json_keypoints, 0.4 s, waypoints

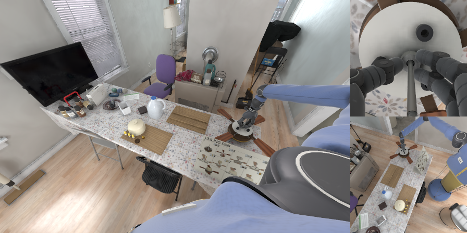R 516 -859 883, -1 1 -100, -33 -94 0, 15, tips 0 -18 175, 15 19 177, -15 18 178. Base. Head -23 46. Camera 128 -43 1700, 64 -27 -72, -39 -92 -1
{"arm": {"points": [516.8, -859.3, 1002.9, 521.4, -842.1, 883.0, 510.0, -875.1, 882.9], "thumb": [0.0, -18.5, 175.5], "index": [15.2, 19.3, 177.2], "middle": [-15.2, 18.5, 177.5]}, "base": [0.0, 0.0, 0.000], "head": [-0.399, 0.799]}

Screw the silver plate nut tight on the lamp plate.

{"arm": {"points": [516.9, -859.1, 996.7, 523.7, -844.8, 876.7, 508.2, -871.8, 876.6], "thumb": [0.0, -16.3, 174.9], "index": [15.2, 18.5, 176.4], "middle": [-15.2, 15.6, 176.6]}, "head": [-0.397, 0.799]}
